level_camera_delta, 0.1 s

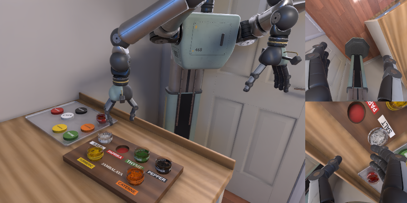R -109 398 746, 0 100 -1, -96 0 -27, 68, tips 0 -44 145, 23 42 147, 0 42 147, -23 41 147. L 423 227 717, 0 100 0, -97 0 -23, 126, tips 0 76 145, 23 -74 147, 0 -74 147, -23 -74 147. Base. Camera 502, 2 39 92, 100 -5 0

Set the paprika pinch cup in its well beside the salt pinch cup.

R464503542501504500499t500500500i500501500m500500500r500500500 L500500500 B500500500
